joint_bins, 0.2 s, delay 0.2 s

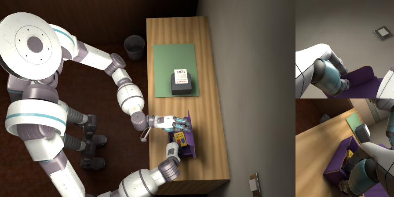R joints 38 42 -21 104 74 -69 -77, 668 -238 852, 42 3 -91, -5 100 1, 4, tips 21 42 153, 30 66 155, 6 67 154. L joints 50 17 -65 108 -61 -62 86, 704 -141 1005, 89 -16 -42, -43 -2 -90, 0, tips 22 -49 152, 31 -67 155, 6 -66 155. Torso joints 504. Base. Camera 537 -596 2393, -2 42 -91, 100 -2 -3

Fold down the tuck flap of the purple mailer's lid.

128 128 128 128 128 128 128 0 128 128 128 128 128 128 128 128 128 129 127 121 112 94 121 153 0 127 136 132 129 122 130 128 125 130 128 128 128 128
